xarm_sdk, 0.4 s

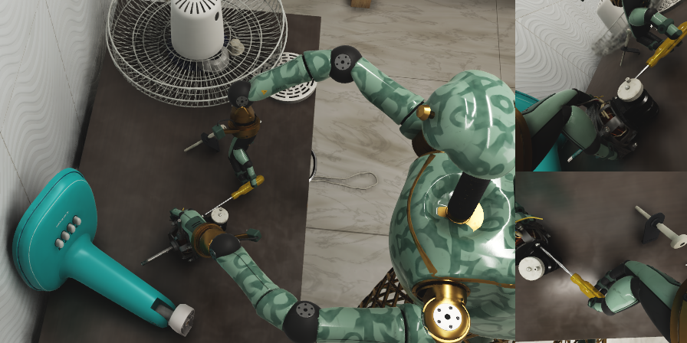R 424 -169 48, -45 74 -50, 39 -34 -86, 10, tips 13 26 104, 17 49 106, 3 50 105. L 531 -37 48, 13 -11 -99, -68 72 -17, 71, tips 3 1 103, 19 -84 106, 4 -81 105. Camera 373 714 1615, 2 -50 -86, -100 -9 3
right.set_servo_cartesian([424.5, -168.6, 48.2, -120.3, -7.8, 36.2])
right.set_gripper_position(111)
right.move_thumb(12.5, 26.4, 104.5)
right.move_index(17.2, 49.3, 105.8)
right.move_middle(3.3, 49.7, 105.4)
left.set_servo_cartesian([531.3, -36.7, 48.5, -170.2, 1.5, -136.5])
left.set_gripper_position(744)
left.move_thumb(3.3, 0.6, 103.4)
left.move_index(18.8, -84.4, 105.7)
left.move_middle(3.6, -80.9, 105.2)

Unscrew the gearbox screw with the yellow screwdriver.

right.set_servo_cartesian([427.7, -166.1, 47.7, -116.7, -7.2, 36.0])
right.set_gripper_position(5)
right.move_thumb(16.1, 43.2, 98.6)
right.move_index(16.8, 35.5, 100.1)
right.move_middle(2.9, 46.5, 104.2)
left.set_servo_cartesian([530.4, -38.3, 44.2, -170.0, 1.2, -136.7])
left.set_gripper_position(589)
left.move_thumb(14.6, -47.3, 93.6)
left.move_index(17.0, -53.6, 107.5)
left.move_middle(3.5, -63.7, 103.8)
